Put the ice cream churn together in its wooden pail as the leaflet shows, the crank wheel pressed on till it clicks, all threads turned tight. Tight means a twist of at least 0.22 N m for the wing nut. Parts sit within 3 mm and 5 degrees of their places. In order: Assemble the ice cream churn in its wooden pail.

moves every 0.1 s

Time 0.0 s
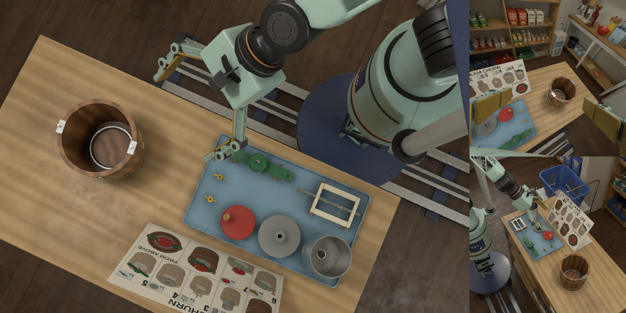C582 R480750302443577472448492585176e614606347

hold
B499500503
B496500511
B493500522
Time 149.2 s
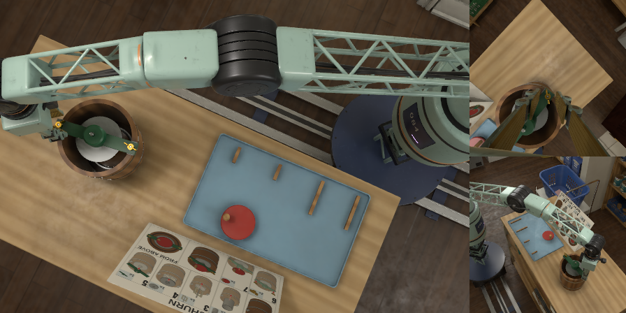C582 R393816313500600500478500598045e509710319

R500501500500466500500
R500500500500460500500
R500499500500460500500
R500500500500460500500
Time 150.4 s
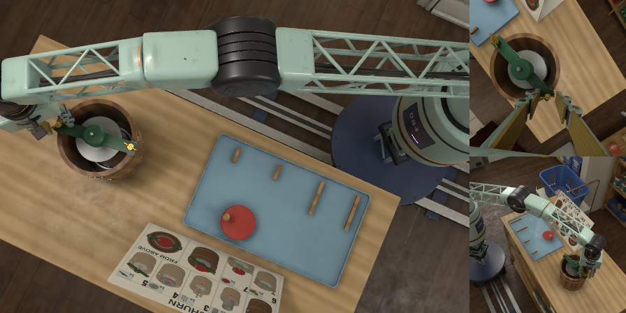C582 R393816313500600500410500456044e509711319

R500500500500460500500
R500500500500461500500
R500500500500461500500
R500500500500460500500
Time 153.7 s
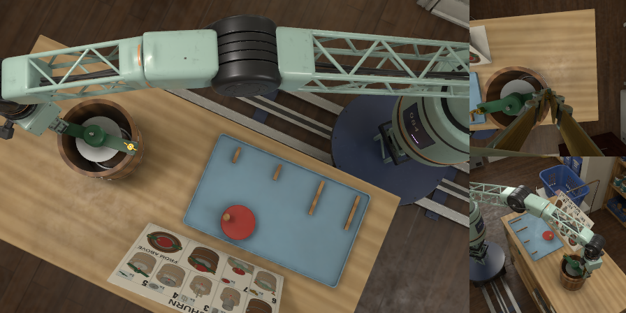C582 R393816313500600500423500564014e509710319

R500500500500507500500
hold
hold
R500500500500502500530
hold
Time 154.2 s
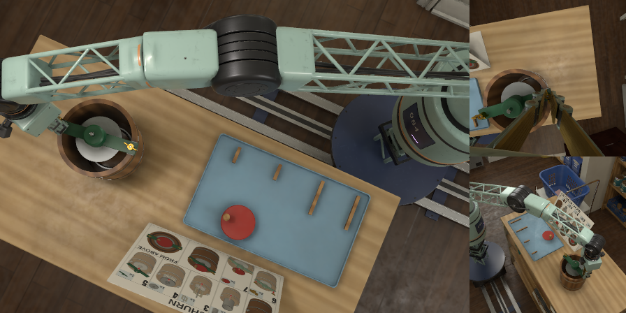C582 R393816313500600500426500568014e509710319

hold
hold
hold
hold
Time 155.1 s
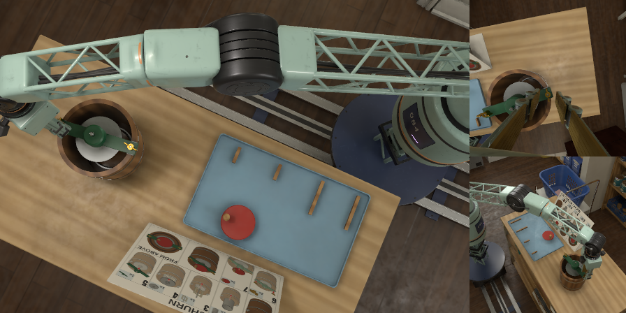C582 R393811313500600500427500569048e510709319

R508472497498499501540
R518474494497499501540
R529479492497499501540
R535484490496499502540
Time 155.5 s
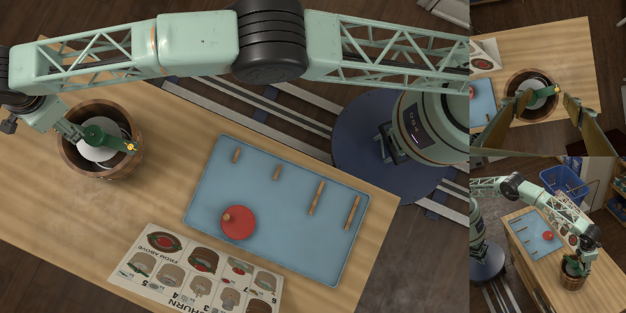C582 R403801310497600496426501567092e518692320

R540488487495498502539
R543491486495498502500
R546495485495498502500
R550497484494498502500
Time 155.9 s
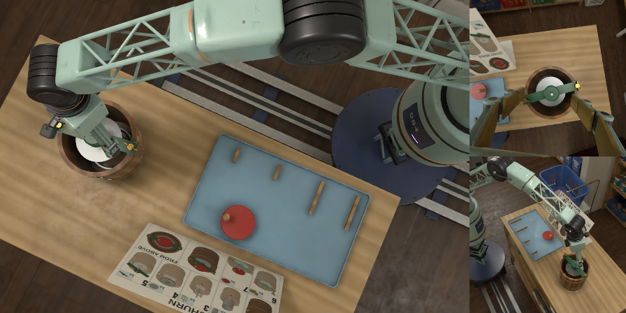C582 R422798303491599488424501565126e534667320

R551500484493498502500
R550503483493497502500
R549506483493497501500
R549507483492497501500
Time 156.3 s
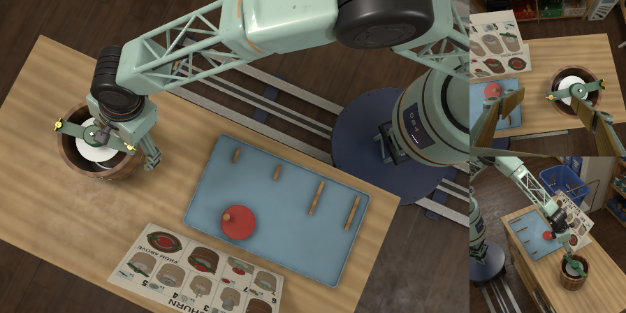C582 R444800295485597479422502562126e550650320

R548509483492497502500
R548510483492497502500
R548513481492497502500
R546514482492497502500
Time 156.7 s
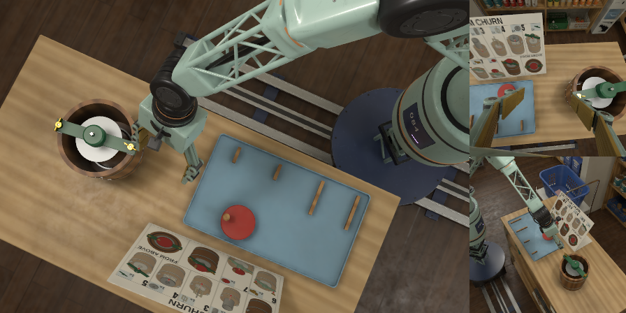C582 R466805287480593468419503559126e561640320

R542515483493497502500
R538515484493497502500
R534515485494497502500
R531515486494497502500
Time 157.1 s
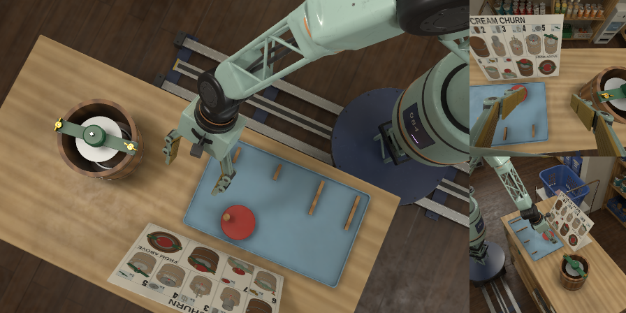C582 R483812280476589460417502556126e566637319

R529516486494497502500
R528518486495498502500
R527519486495498502500
R527520486495498502500
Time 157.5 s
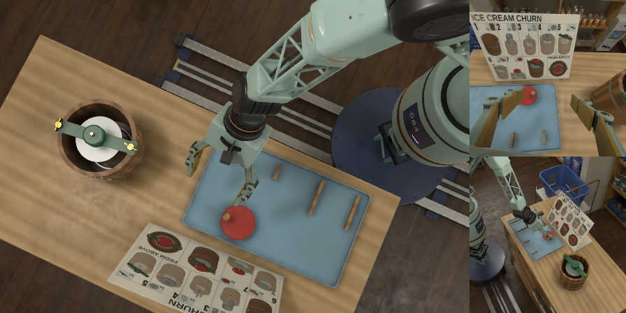C582 R495820274473584454416502554126e564638318

R528524486495498502500
R529528485494497503500
R528534484494497504500
R526538483494498504500
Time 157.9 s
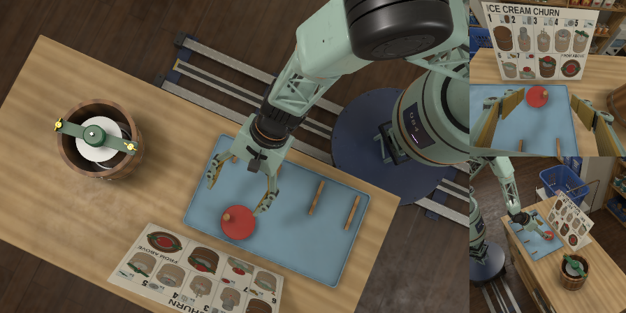C582 R508833267469579447414501551126e554647315

R520541483495498503500
R514540486496498503500
R508534490496499502500
R504528492496499501500
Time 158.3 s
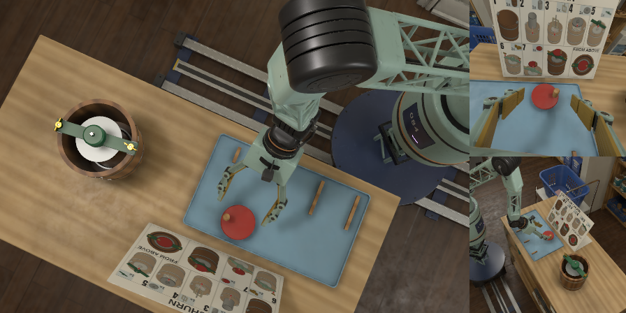C582 R513849261467575442413500550126e536666309

R501521495497499501500
R499514497
R500507498
hold
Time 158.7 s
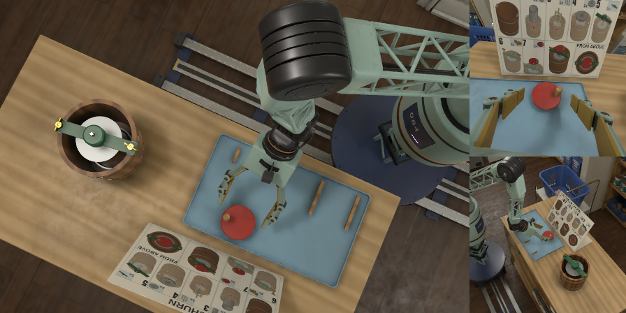C582 R513854260467573441413500549126e530675308

hold
hold
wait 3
R497508494
R495517487500499500500
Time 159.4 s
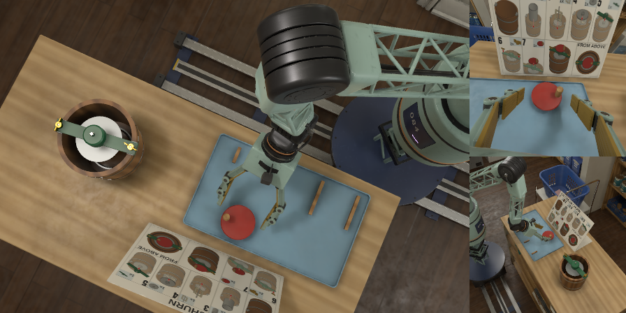C582 R512856258467573441413500549126e529676307

R494520485
R494516487
R494513489
R495512490
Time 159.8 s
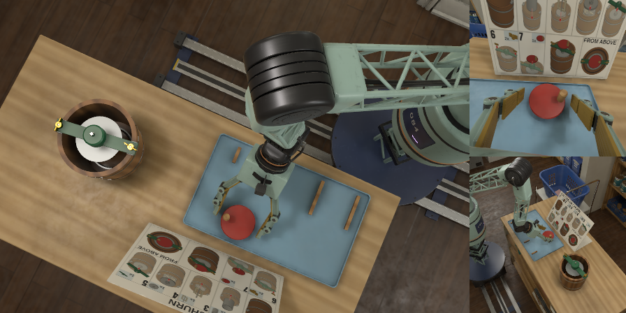C582 R509864252468573440412501548126e525683301

R498507495
R499503498
hold
hold
R500499500500500500460
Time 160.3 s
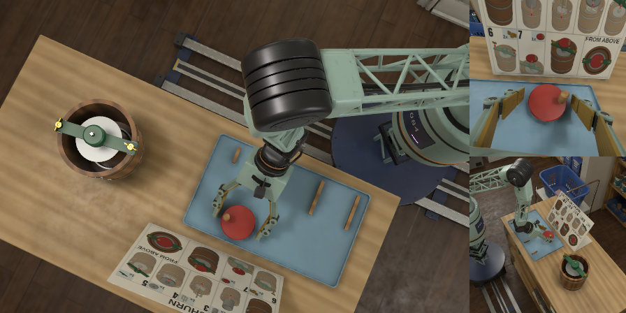C582 R509865251467573440413500548126e524685299

R499500500500500500460
R499500500500500500460
R500500500500500500460
R500500500500500500460
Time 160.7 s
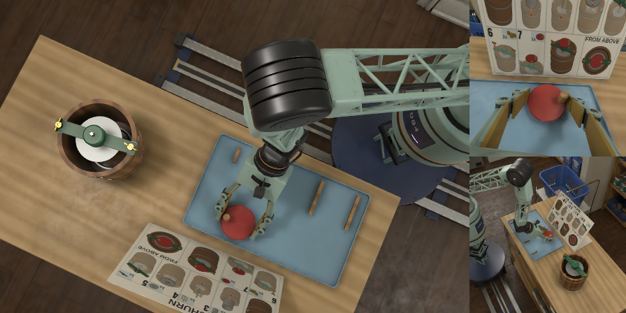C582 R509865251467573440413500548098e524685299

R500500500500500500490
R500500500500500500490
R500500500500500500490
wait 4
R500492500
R500483500
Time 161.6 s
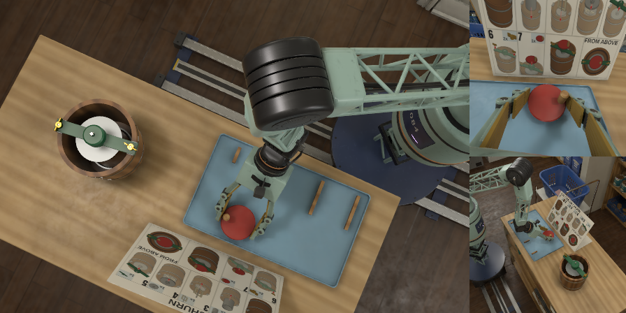C582 R509863251467573440413501549098e525684299

R500472501
R498463502
R493453505500499500500
R485447508
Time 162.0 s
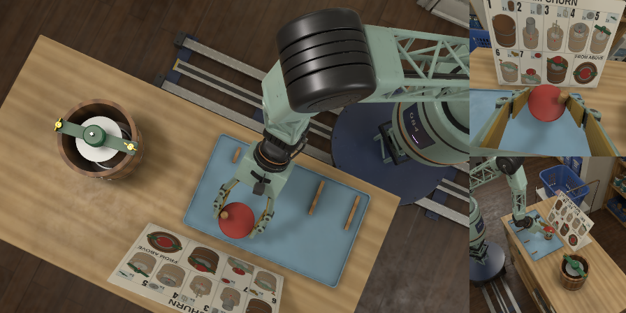C582 R506845253467573441413500548098e536668303

R476447513499498500500
R469450517499498500500
R462454521499498500500
R458459523
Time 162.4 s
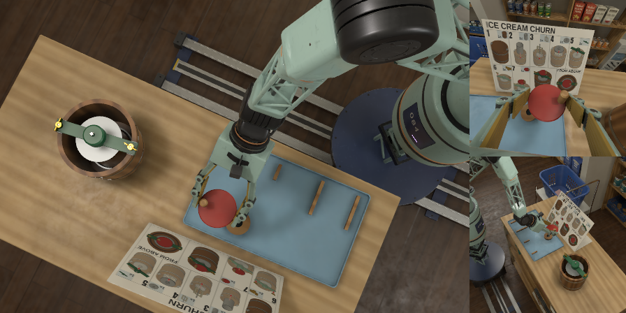C582 R492824261470574440411501546098e551650314

R454464525500499501500
R453467525500499501500
R451470527499499501500
R451474528
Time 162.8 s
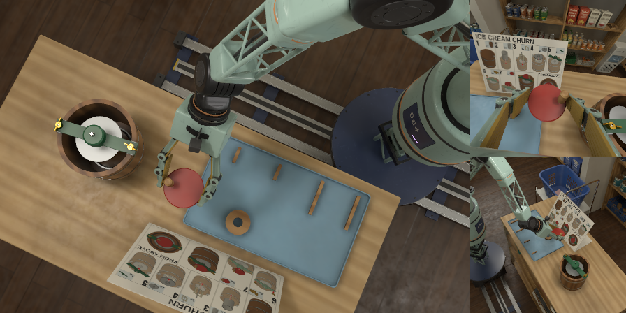C582 R471810274472574439410502543098e555645325

R450477528499500502500
R449479527500500502500
R448481528500500502500
R447483529499500502500
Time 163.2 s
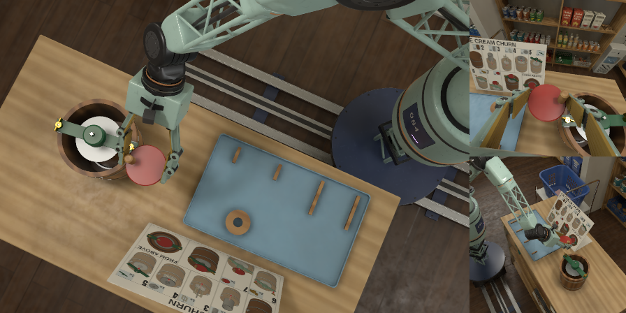C582 R449802287474574438409502541098e551649333

R446486529499500503500
R446489529499500503500
R449493527
R453496525499501503500
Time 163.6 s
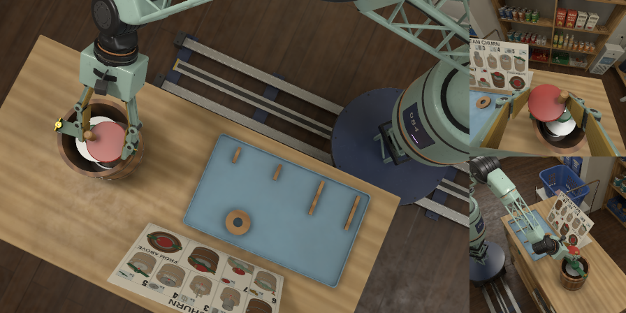C582 R426797300475574438408502539098e541660341

R464500519499501503500
R475503513
R486504506
R493505502500501502500
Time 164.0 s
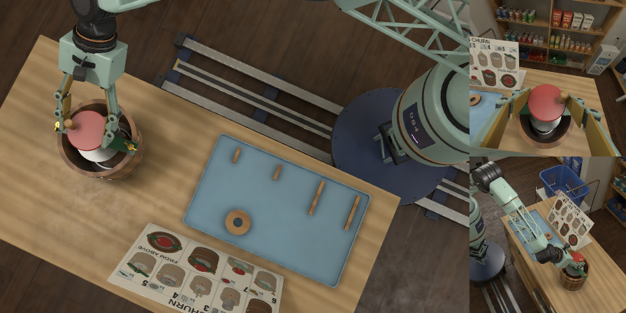C582 R417799306474573437408501539098e534668345

hold
hold
hold
hold
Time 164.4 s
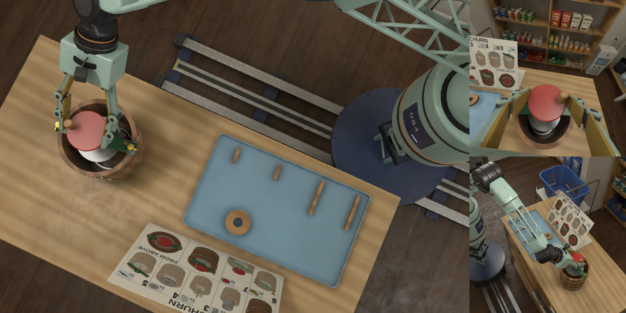C582 R416799306473573438408500540098e534668345

hold
hold
R500500500
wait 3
R500506500
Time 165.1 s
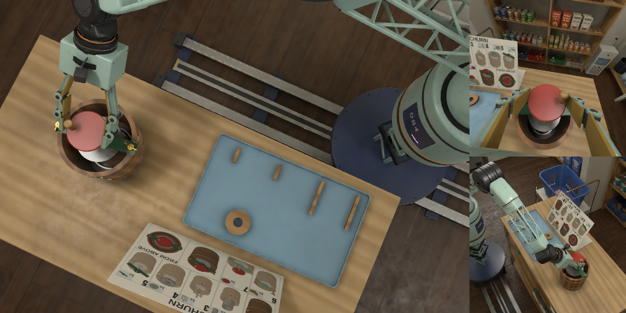C582 R416800306473573438408500540098e534668345

R500512501
R500513501
R500510501
R500508500
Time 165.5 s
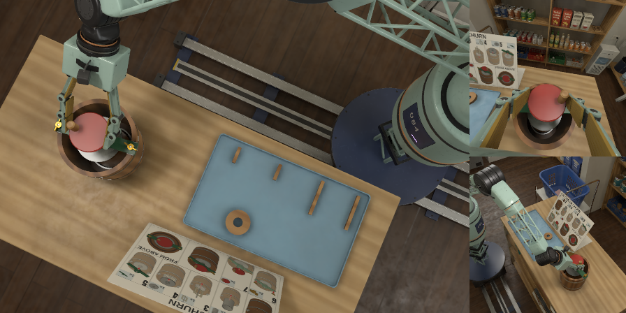C582 R416805306473573437408500539098e532671346

R500509500
R500508500
R500507501
R500507500
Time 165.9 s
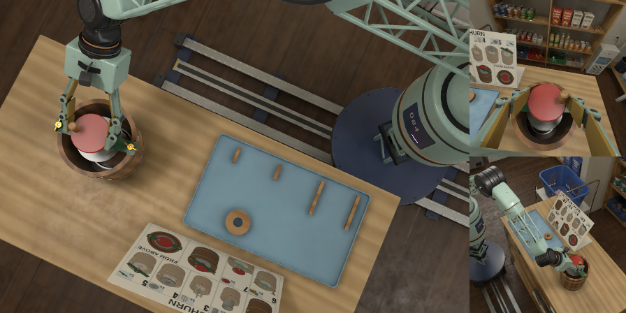C582 R416808306473573437408500539098e531672346

R500510500
R500511500
R500512500
hold
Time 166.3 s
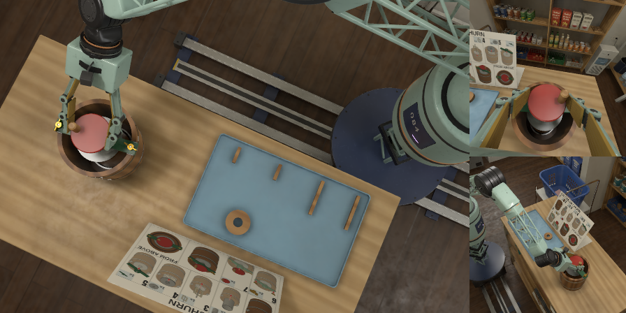C582 R416808306473572437408500540098e531673346

hold
hold
R500506500
R500501500
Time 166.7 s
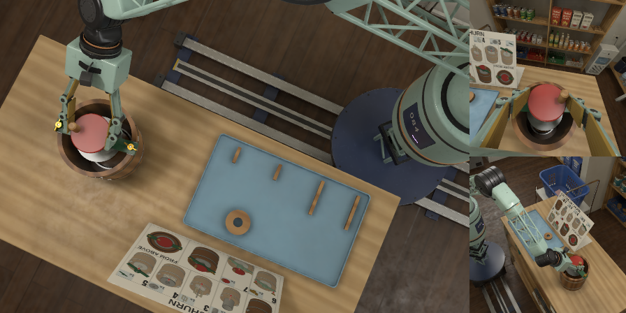C582 R416808306473573437408500540098e531673346

R500499500
R500497500
hold
R500497500500500500500
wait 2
R500498500
R500500500500500500527
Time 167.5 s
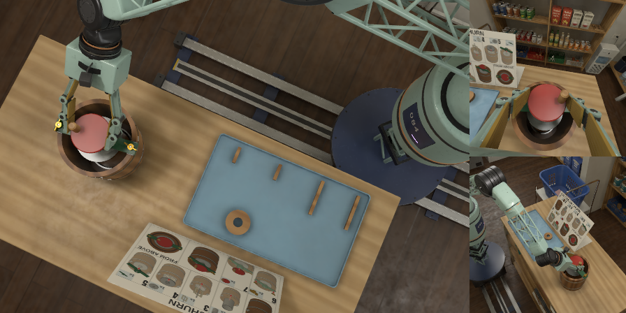C582 R416808306473573438408500540098e531672346

hold
hold
hold
hold
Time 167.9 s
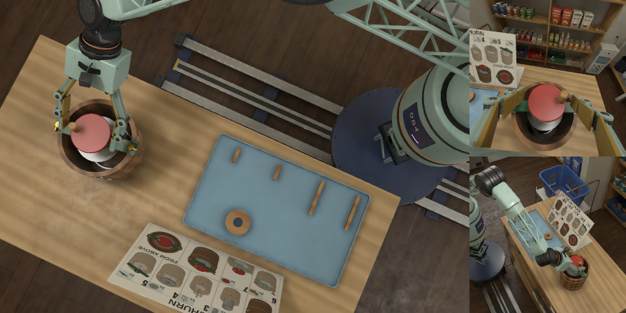C582 R416808306473573438408500540125e531672346

hold
R501498501
R502488505
R504476510
R506469515
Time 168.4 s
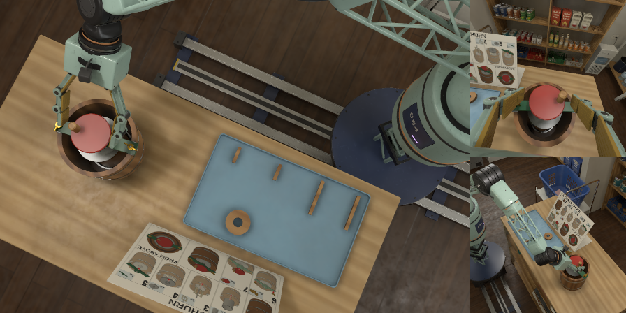C582 R417803308473573438408500540125e534669347

R507468517
R509469520
R510469524
R511469529
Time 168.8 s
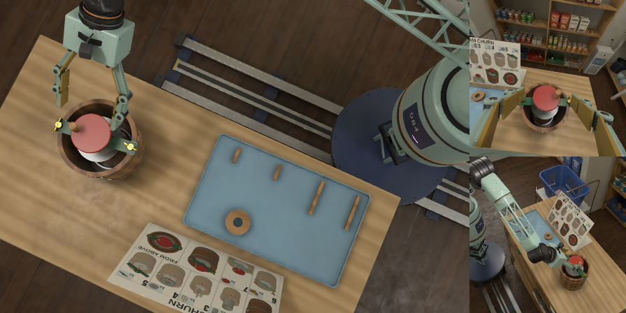C582 R421789317472573438409499540125e542661351

R512470530
R511475526
R508481520
R505490512
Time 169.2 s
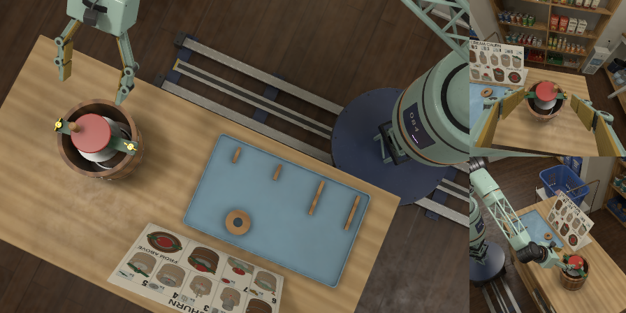C582 R426777328472573438409499540125e548655356

R502495506
hold
hold
hold
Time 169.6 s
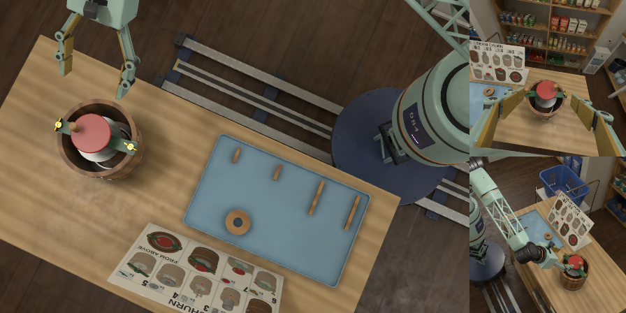C582 R427776330473573438408500540125e549654357

hold
hold
hold
hold
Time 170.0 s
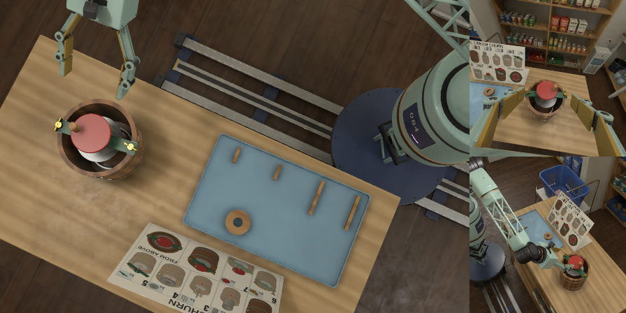C582 R427776330473573438408500540125e549654357

hold
hold
